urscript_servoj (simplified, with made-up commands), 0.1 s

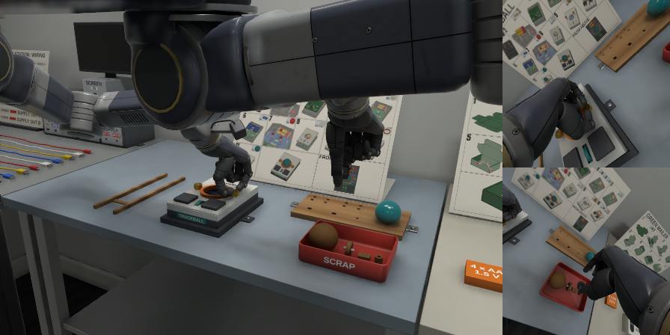R joints 97 100 -88 133 74 -56 45, 369 -294 154, 0 0 -100, 100 0 0, 12, tips 15 28 124, 15 66 126, 6 44 74, -10 40 66, -21 39 59. L joints 11 63 -87 105 28 -91 78, 426 -50 50, 0 0 -100, -99 17 0, 5, tips 19 -32 106, 18 -61 108, 7 -44 71, -10 -40 63, -21 -39 57. Torso joints 519. Base. Camera -270 -466 382, 83 45 -32, 47 -88 0
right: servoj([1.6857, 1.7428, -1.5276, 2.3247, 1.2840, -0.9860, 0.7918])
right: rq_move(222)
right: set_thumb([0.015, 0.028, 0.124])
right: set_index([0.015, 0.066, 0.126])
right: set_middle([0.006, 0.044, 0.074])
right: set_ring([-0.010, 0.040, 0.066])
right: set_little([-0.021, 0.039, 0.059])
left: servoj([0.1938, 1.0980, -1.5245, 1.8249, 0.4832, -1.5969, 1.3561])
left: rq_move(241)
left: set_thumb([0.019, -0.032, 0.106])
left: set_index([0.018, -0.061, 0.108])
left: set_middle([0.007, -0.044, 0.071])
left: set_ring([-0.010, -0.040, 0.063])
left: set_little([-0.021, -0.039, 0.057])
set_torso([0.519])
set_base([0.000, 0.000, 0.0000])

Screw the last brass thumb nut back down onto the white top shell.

right: servoj([1.6865, 1.7427, -1.5271, 2.3215, 1.2874, -0.9854, 0.7874])
right: rq_move(223)
right: set_thumb([0.015, 0.027, 0.124])
right: set_middle([0.006, 0.043, 0.074])
left: servoj([0.3769, 1.1599, -1.5874, 1.8431, 0.6956, -1.2156, 0.8607])
left: rq_move(255)
left: set_thumb([0.018, -0.034, 0.105])
left: set_index([0.019, -0.057, 0.106])
left: set_middle([0.007, -0.044, 0.069])
left: set_ring([-0.010, -0.041, 0.060])
left: set_little([-0.021, -0.040, 0.055])
set_base([0.000, 0.000, -0.0001])
